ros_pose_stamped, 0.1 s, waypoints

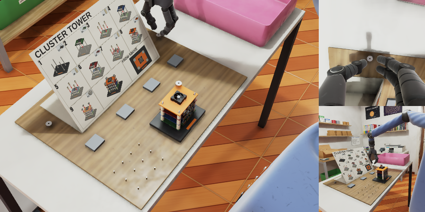R 900 -216 65, -5 -1 -100, -92 -40 5, 25, tips 0 -24 177, 15 22 178, -15 23 178. Camera -79 463 1088, 51 -35 -78, -57 -82 0
pose: {position: {x: 0.9002, y: -0.2165, z: 0.0647}, orientation: {x: 0.836, y: -0.549, z: -0.019, w: 0.018}}
gripper: {position: 0.0246}
thumb: {thumb_x: 0.0000, thumb_y: -0.0244, thumb_z: 0.1767}
index: {index_x: 0.0152, index_y: 0.0225, index_z: 0.1779}
middle: {middle_x: -0.0152, middle_y: 0.0229, middle_z: 0.1776}

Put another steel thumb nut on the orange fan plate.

pose: {position: {x: 0.9064, y: -0.2178, z: 0.0623}, orientation: {x: 0.846, y: -0.533, z: -0.012, w: 0.017}}
thumb: {thumb_x: 0.0000, thumb_y: -0.0252, thumb_z: 0.1766}
index: {index_x: 0.0152, index_y: 0.0224, index_z: 0.1779}
middle: {middle_x: -0.0152, middle_y: 0.0236, middle_z: 0.1778}
